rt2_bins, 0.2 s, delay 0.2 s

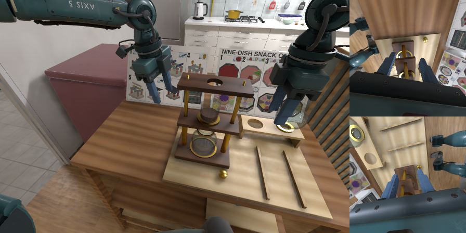R 458 -153 257, 0 0 -100, -100 0 0, 46. L 505 150 242, 10 -18 -98, 95 -29 15, 58. Base. Camera 112 20 492, 75 18 -64, 23 -97 0

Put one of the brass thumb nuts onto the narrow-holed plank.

0 124 120 107 128 128 128 149 155 122 101 118 134 163 147 128 128 128
